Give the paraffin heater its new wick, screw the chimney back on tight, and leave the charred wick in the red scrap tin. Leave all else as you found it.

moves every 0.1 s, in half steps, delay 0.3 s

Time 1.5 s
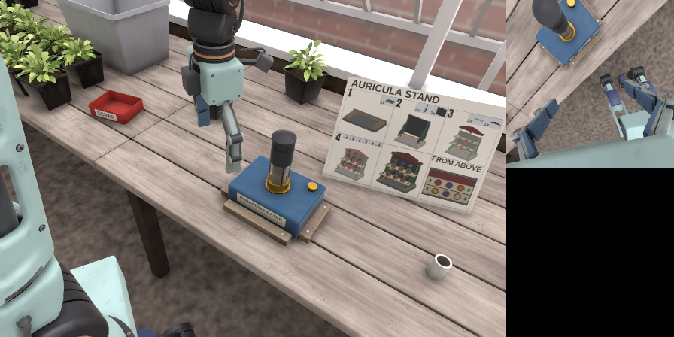C543 R489601369501600500545499411138e457501293

hold
B500502500
B499507500
B498514500
B497520500
B496526500
B496530500
B495533500
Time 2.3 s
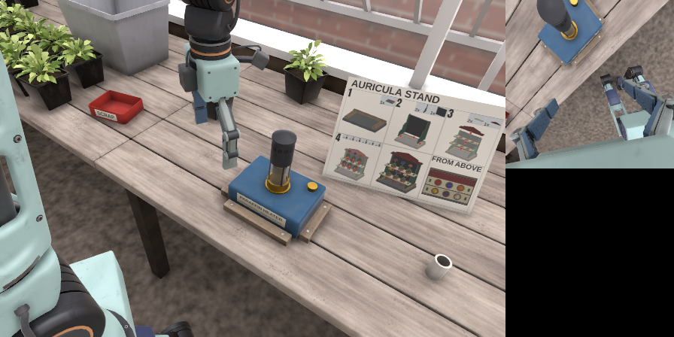C543 R486601372500600500545500411138e455501295

B495534500
B495532500
B496531500
B496527500
B497523500
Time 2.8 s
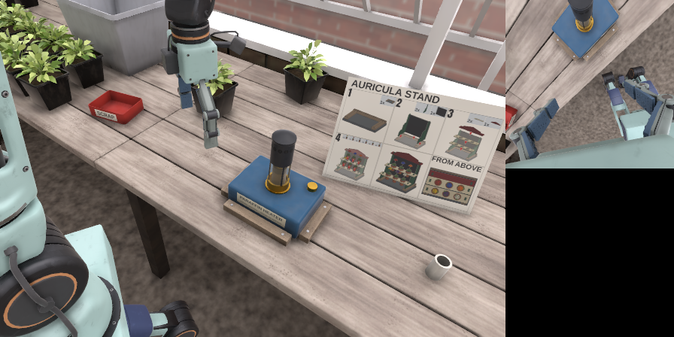C543 R476601387501600500545499411138e446501309

B497517500
B498510500
hold
hold
hold
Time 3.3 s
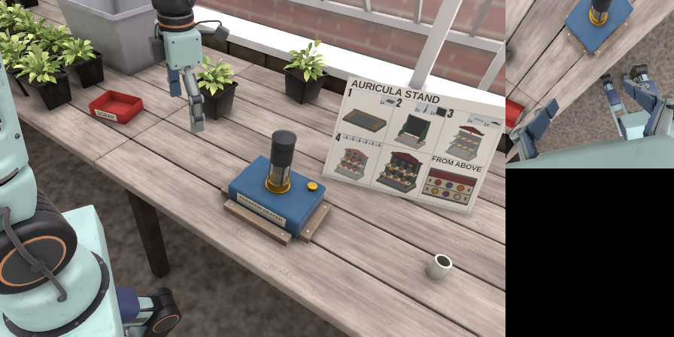C543 R469601397501600499545499411138e438501321

hold
R503500500500504500460
R517498502500526500460
R533498502500550500460
R548498502500570500460
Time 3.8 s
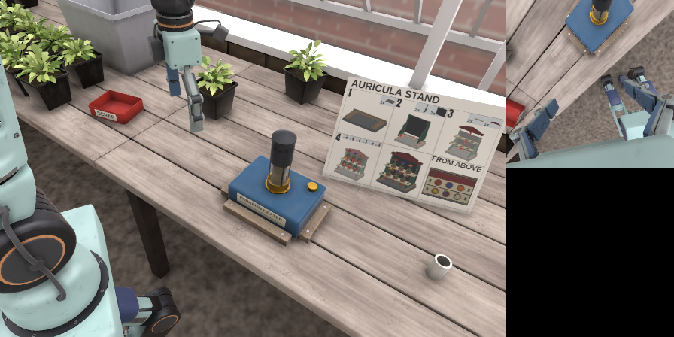C543 R469601397501600500544499410138e437501321

R560498501500586500471
R562496501500590500500
R561496503500592500500
R558496503500590500500
R561496503501592498500
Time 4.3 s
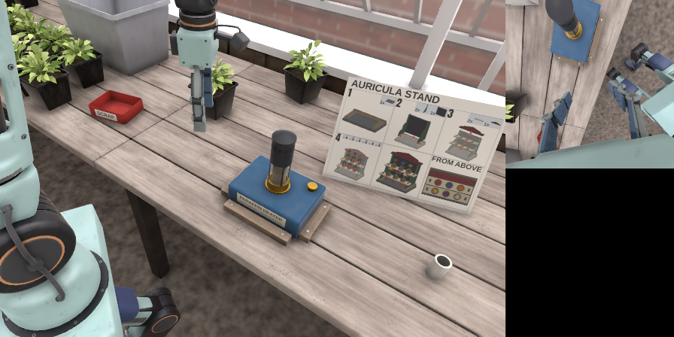C543 R480600398500600499486499401085e441502324

R561496503501592498500
R561496503500592500500
R561498503500590500500
R561496503500592500500
R560496501500592500500
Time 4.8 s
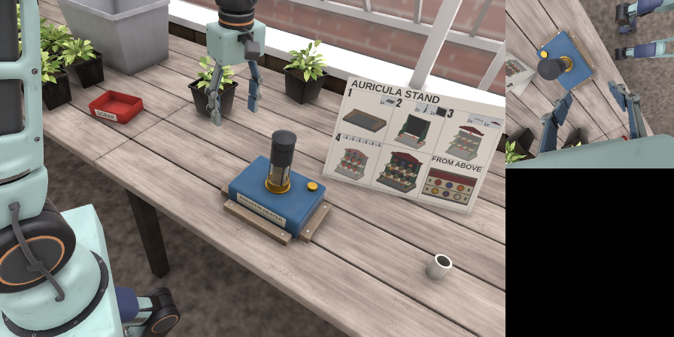C543 R497599398500600500416500446085e448504329

R560498501498590499500
R561498503498588499500
R556498503501582498500
R544502501501566498500
R528508501500544500500e491512537
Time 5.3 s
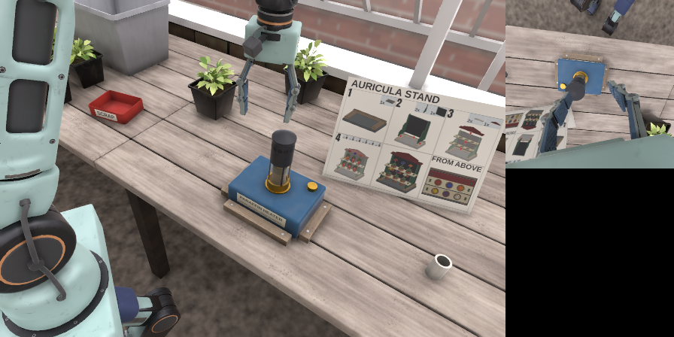C543 R514598399499600499405500530085e455508336

R523510501500536500500e472516560
R516512503500526497500e470516556
R511522499500514497500e484512534
R505530497500506500500
R501526498
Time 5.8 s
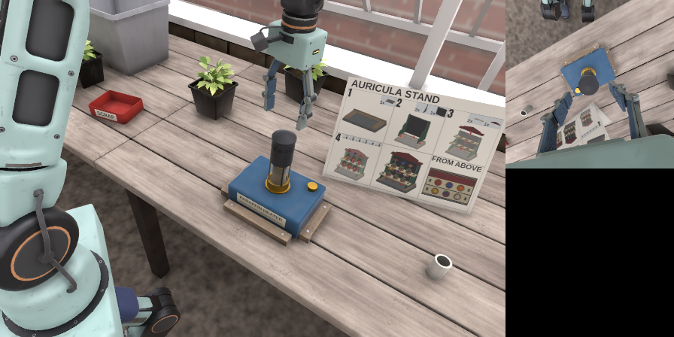C543 R523600400499600500432499573085e455512346

R500516500
hold
hold
hold
R500522500500500500489
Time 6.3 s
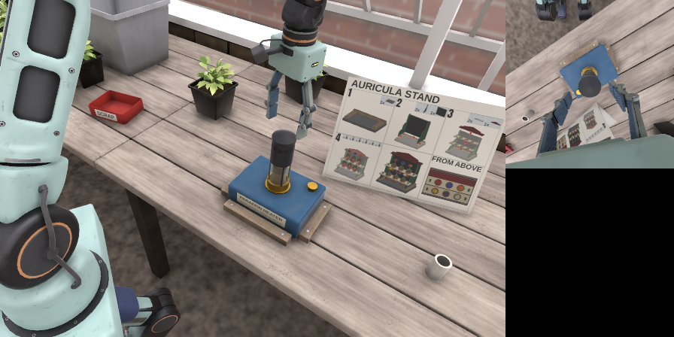C543 R524605399499600500435500576085e454514351

R502544501
R502554501
R500554500
R499552502
R500542500
R500528500
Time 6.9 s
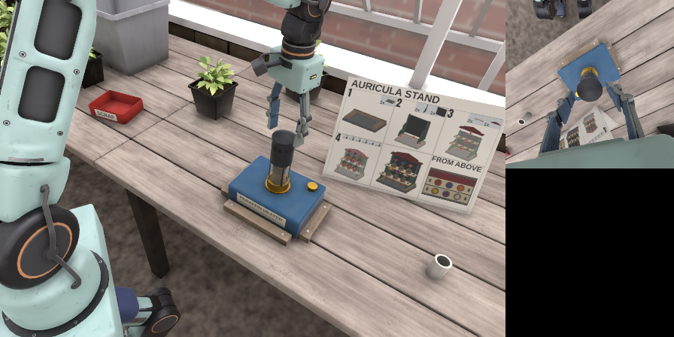C543 R524613399499600500435500576074e455516353

R500518500
R500510500
hold
hold
R500498500500500500466
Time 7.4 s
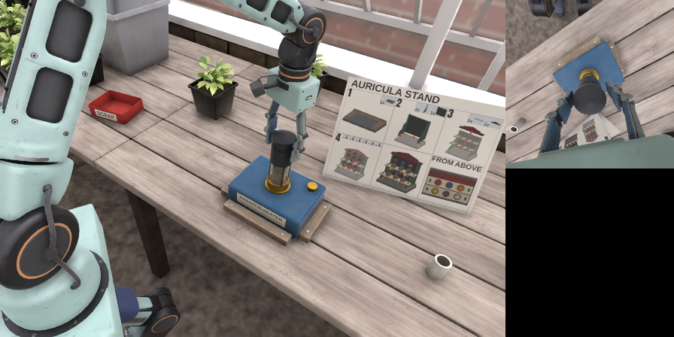C543 R524623400499600500435500576074e457518356

hold
R500500500
hold
hold
hold
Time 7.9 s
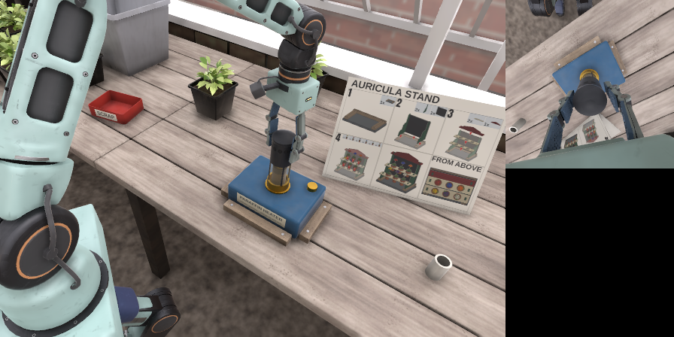C543 R524623400499600500435500576061e457518356

hold
hold
R500500500500484500500
R500500500500464500500
R500500500501444498500
R500500500501426498500
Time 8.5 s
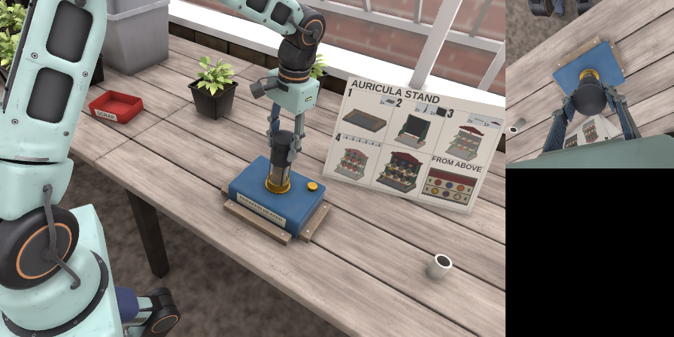C543 R524623400499600500434500575056e457518356

R500500500501410498500
R500500500501400498500
R500500500501398498500
R500500500501396498500
R500500500501396498500
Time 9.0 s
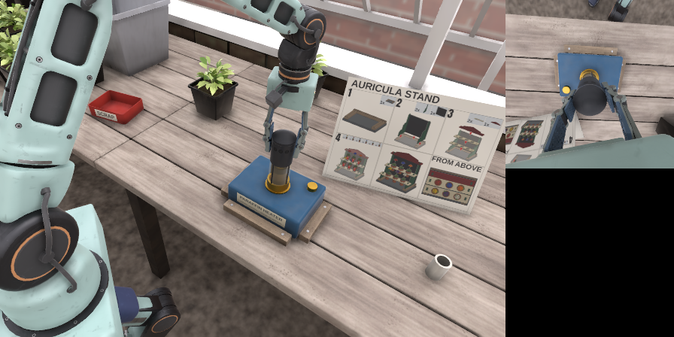C543 R524623400499600499402499518056e459518353

R500500500503396500500
R499500502503396500500
R499500502503396500500
R499500502503398500500
R499500502504394501500
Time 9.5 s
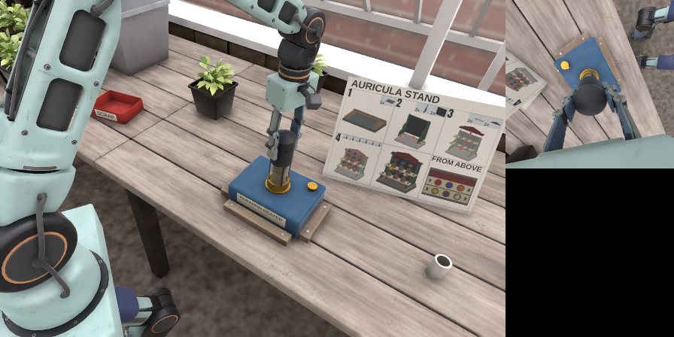C543 R524623400500600499431499428056e463517349

R499500502504394501500
R499500502504398501500
R497500500504396501500
R497500500504394501500
R497500500503396503500
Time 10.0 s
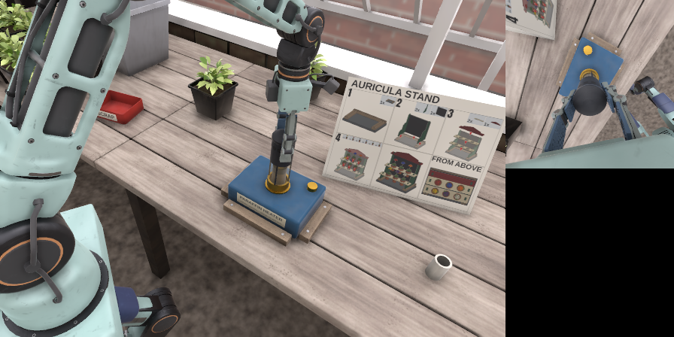C543 R524623400501600498522498402056e467516345

R497500500503396503500
R497500500503398503500
R497500500503396503500
R497500500502396504500
R497500500502398504500
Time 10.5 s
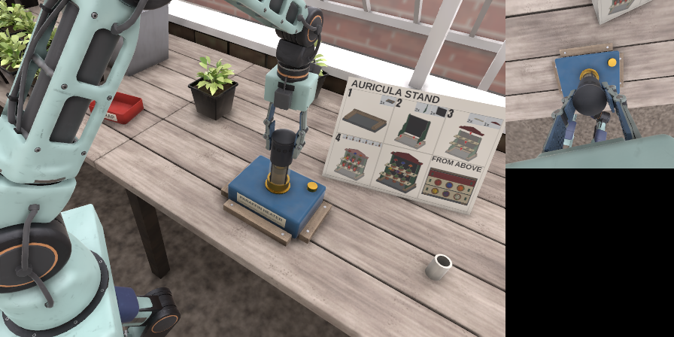C543 R524623400501600499594498465056e471516340

R497500500500396503500
R497500500500396503500
R498500499500394503500
R498500499500396503500
R498500499500396503500
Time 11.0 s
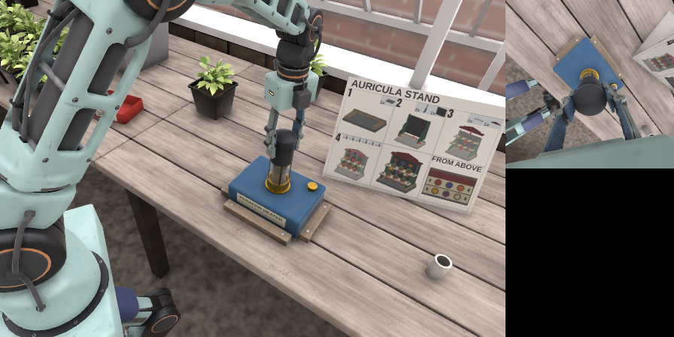C543 R524623400501600500580499560056e476517335

R497500500499396502500
R497500500499398502500
R498500499500398500500
R498500499500408500500
R497500500500424500500
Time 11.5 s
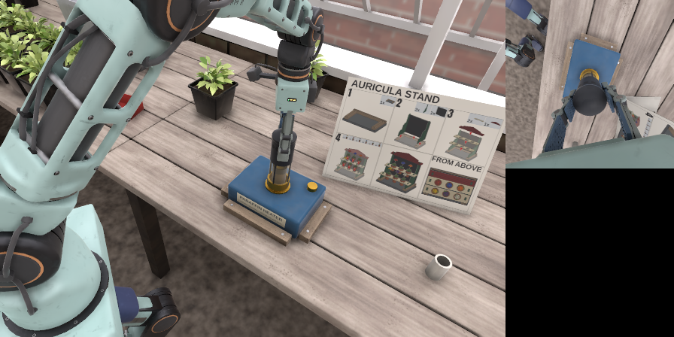C543 R524623400501600500495500600056e481519331

R497500500500444500500
R497500500500462500500
R497500500500480500500
hold
hold
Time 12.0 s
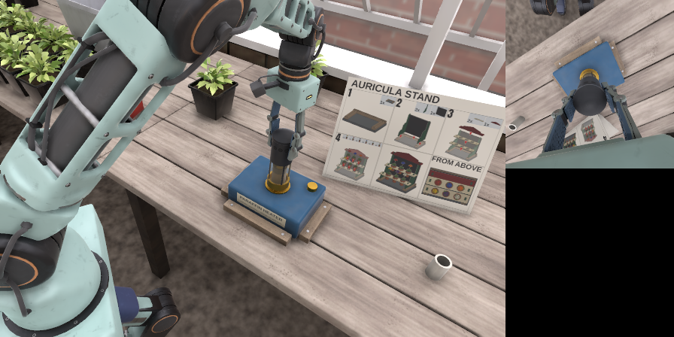C543 R524623400500600500430500572056e486522327

R500500500500500500500
hold
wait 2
R500500500500502500512
hold
hold
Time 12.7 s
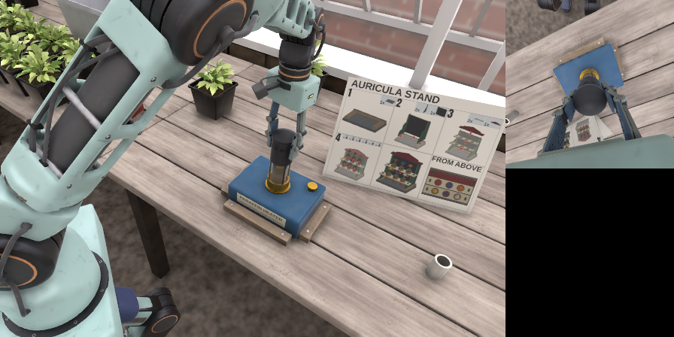C543 R524623400500600500426500567056e487523326

R500500500
R500500500500502500500
R500500500500518500500
R500500500500540500500
R500500500500568500500
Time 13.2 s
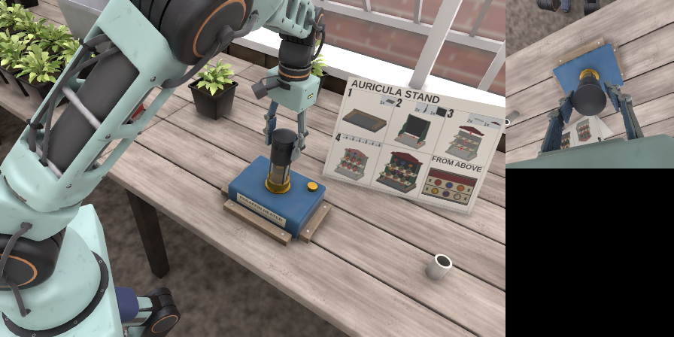C543 R524623400500600500426500568068e487523326

R500500500499592502500
R500500500499604502500
R500500500500606500500
R499500502500604500500
R500498500499602502500
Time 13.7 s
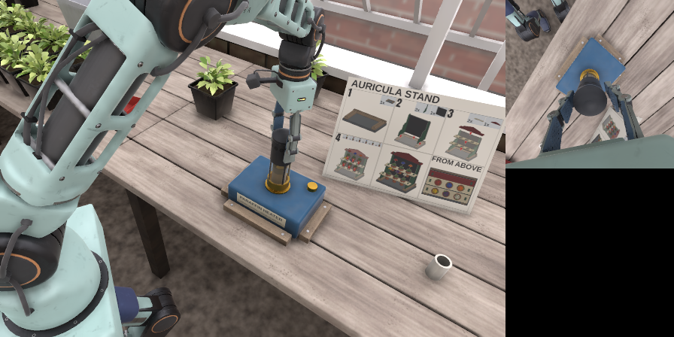C543 R524623400500600500477500597068e484521329

R500500500499604502500
R500500500498604499500
R500500500498604499500
R500500500499604502500
R500500500499604502500
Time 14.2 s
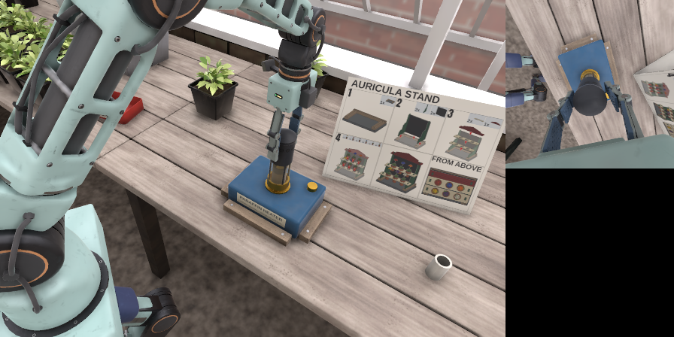C543 R524623400500600500569500572068e478518334

R500500500500604500500
R500500500500602500500
R501500498500604500500
R500500500500604500500
R500500500499606502500
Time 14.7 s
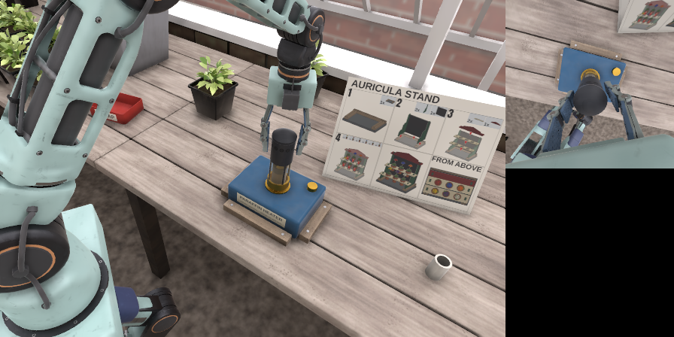C543 R524622400500600500598500482068e473517338

R500500500499606502500
R500502500500606500500
R500500500500606500500
R500500500500604500500
R500500500499602502500
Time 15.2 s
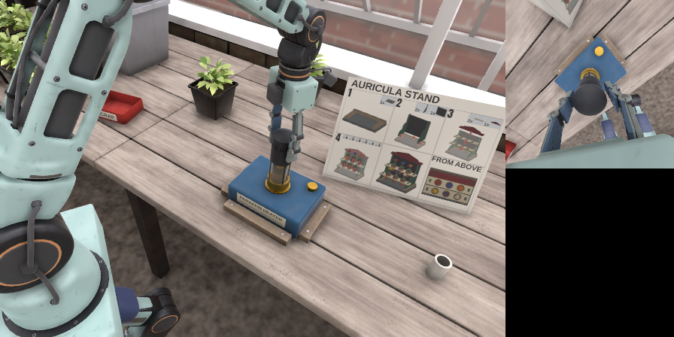C543 R524623400500600500538500407068e468516343

R500500500499604502500
R500500500500604500500
R500500500500606500500
R500500500500604500500
R500502500500606500500
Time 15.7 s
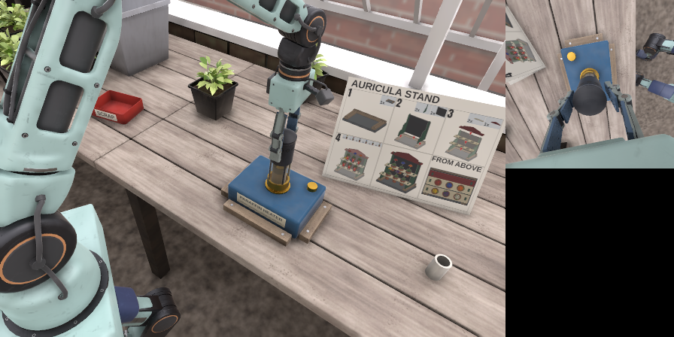C543 R524622400500600500443500418068e464516347

R500500500499604502500
R500500500499604502500
R500500500500604500500
R500500500500602500500
R500500500500590500500
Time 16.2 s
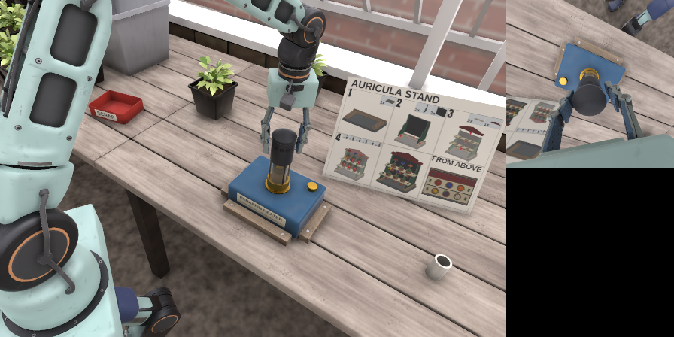C543 R524622400500600500400500503068e460517352

R500500500499570502500
R500500500499540502500
R502500501500514500500
hold
hold
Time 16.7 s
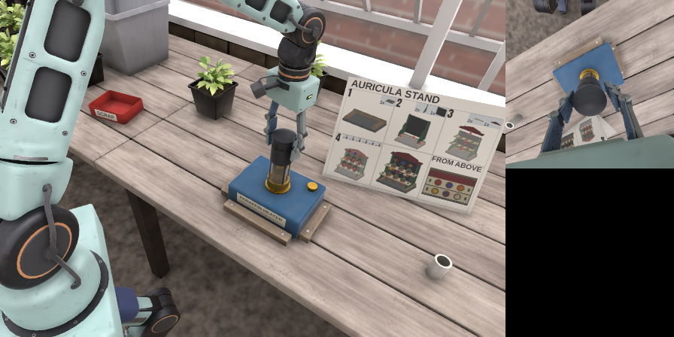C543 R524622399500600500433500574068e456518356

R500500500500500500472
hold
R500500500500498500500
R500500500500494500500
R500500500500482500500
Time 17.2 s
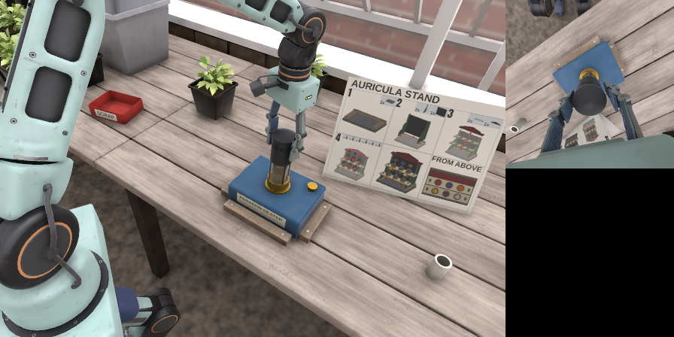C543 R524622400500600500435500576063e456518357

R500500500500466500500
R500500500500444500500
R500500500501426498500
R500500500501412498500
R500500500501402498500
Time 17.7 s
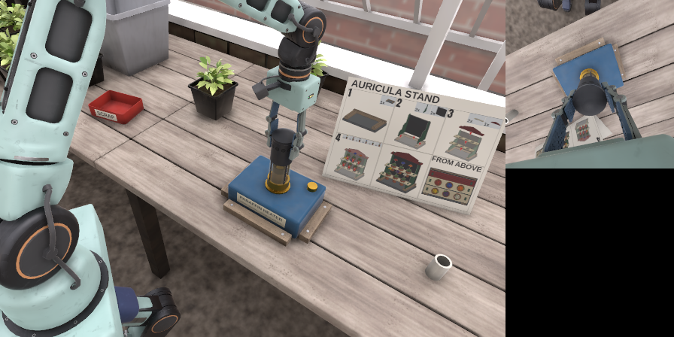C543 R524622400500600500422500562056e456518356

R500500500501396498500
R500500500501396498500
R500500500501396498500
R500500500501396498500
R500500500503398500500
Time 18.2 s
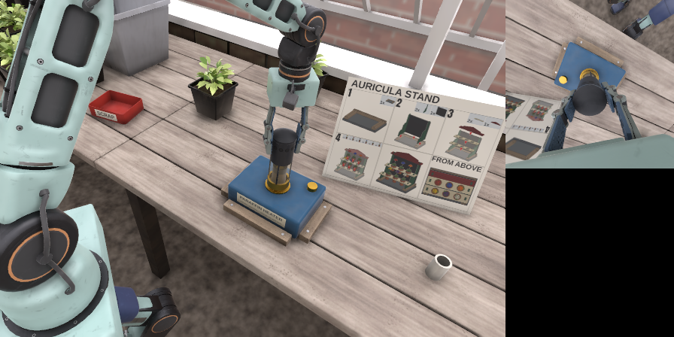C543 R524622400499600499402499478056e460517352

R500500500503396500500
R500500500503394500500
R500500500503396500500
R499500502503396500500
R499500502504396501500
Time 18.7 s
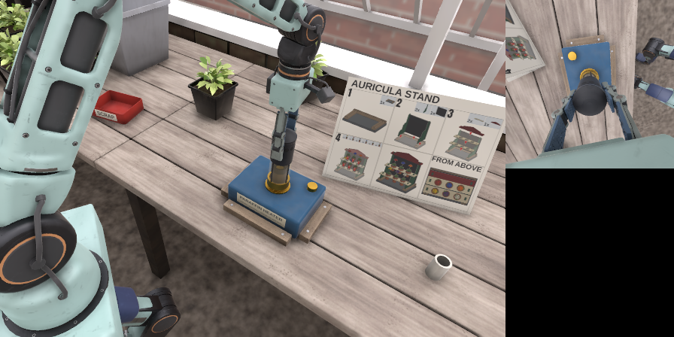C543 R524622400500600499465499406056e464516347

R499500502504398501500
R499500502504396501500
R499498502503394503500
R499500502503396503500
R499498502503396503500
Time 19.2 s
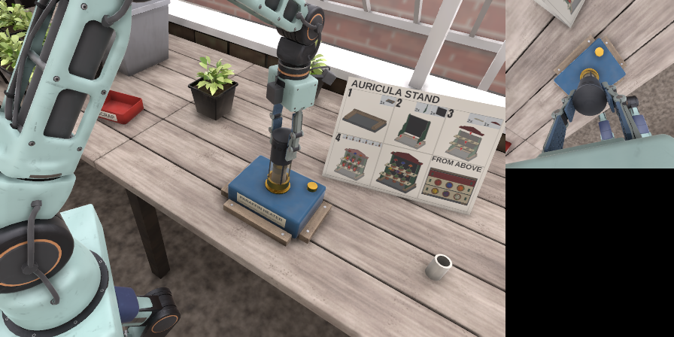C543 R524622400501600499559499419056e468516343

R499498502503398503500
R499498502502396501500
R499498502502394501500
R499498502502396501500
R499498502502398501500
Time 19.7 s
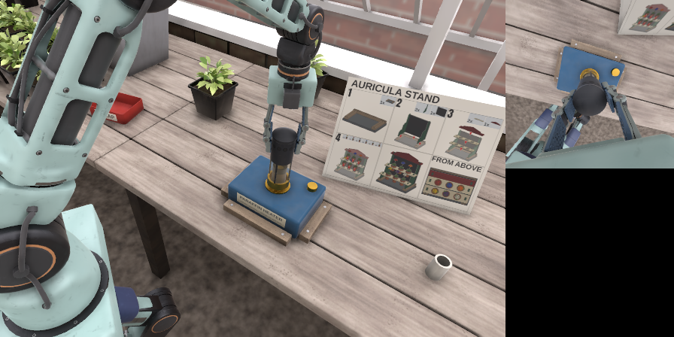C543 R524622400501600499600499505056e472516339

R499498502502394501500
R499498502502396501500
R499498502502398501500
R499498502502396501500
R499498502502394501500
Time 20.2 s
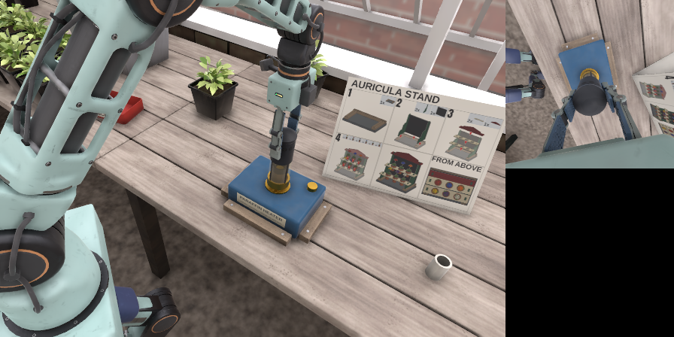C543 R524622400501600500550500587056e477518334

R500498500502398501500
R500498500502410501500
R500496500502424501500
R500494500502442501500
R498494499500462500500
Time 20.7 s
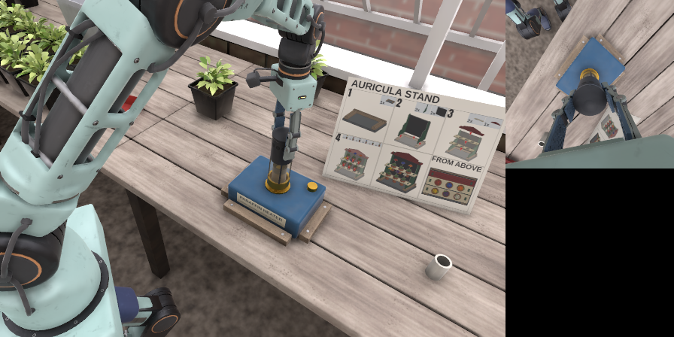C543 R524622400500600500457500590056e483520329

R498496499500482500500
hold
hold
R500476500
R500452500
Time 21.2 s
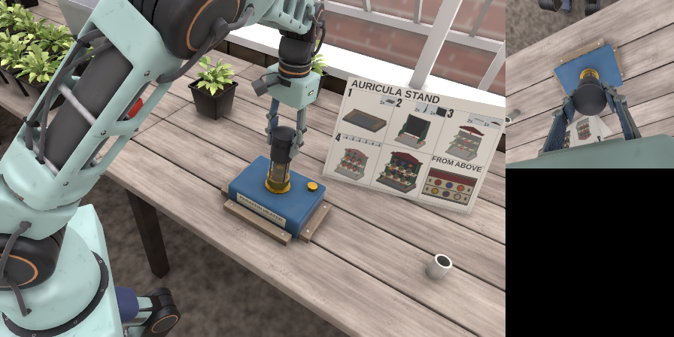C543 R524621400500600500426500567056e486522327

R500438500
R500438500
R500440500
R496440502500504500500
R481452513500518500500
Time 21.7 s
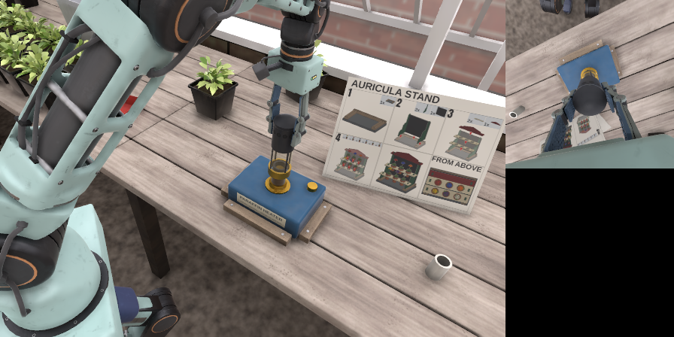C543 R524611400500600500426500567056e483519326

R465472522500532500500
R448496532500548500500
R439514537500558500500
R435524541499562502500
R435528541499562502500
